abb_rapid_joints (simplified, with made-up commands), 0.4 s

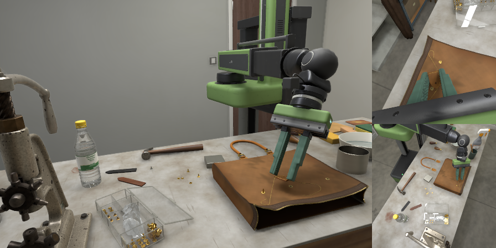R joints -75 171 -28 -72 54, 355 718 76, 51 19 -84, 43 -90 6, 25. Torso joints 571. Camera 705 1086 330, -33 -90 -28, -93 36 -6
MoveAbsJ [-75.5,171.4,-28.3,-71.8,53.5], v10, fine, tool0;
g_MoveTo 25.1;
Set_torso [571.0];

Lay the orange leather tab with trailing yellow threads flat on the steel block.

MoveAbsJ [-73.3,54.2,-34.2,-65.2,55.6], v1500, fine, tool0;
g_MoveTo 19.0;
